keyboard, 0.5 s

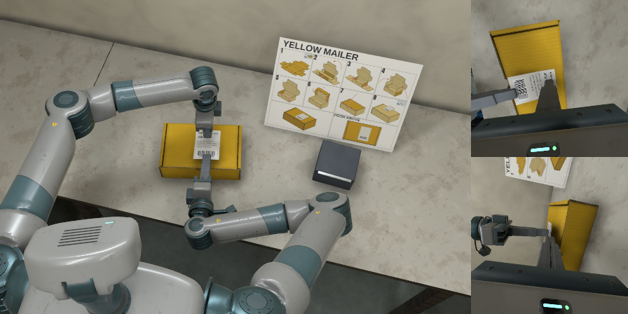R -76 1297 668, 4 26 96, -1 97 -26, 0. L -76 1306 762, 0 100 0, 3 0 100, 0. Base. Camera 1396, 1 89 46, 100 -1 0

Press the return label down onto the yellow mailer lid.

R> f1 z13 L> a1 f1 w1
